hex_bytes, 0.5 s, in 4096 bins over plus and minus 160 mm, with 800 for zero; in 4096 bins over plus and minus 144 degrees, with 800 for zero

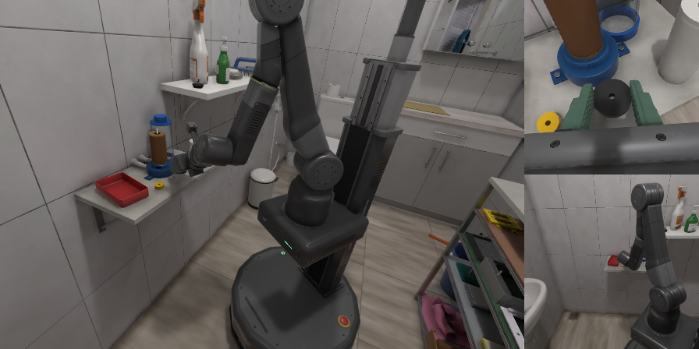R -223 396 712, -56 58 59, 72 0 69, 40. Base. Camera 443, 5 49 87, 99 -11 0

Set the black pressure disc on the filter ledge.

6EF80A8BC800800800AF4800800800
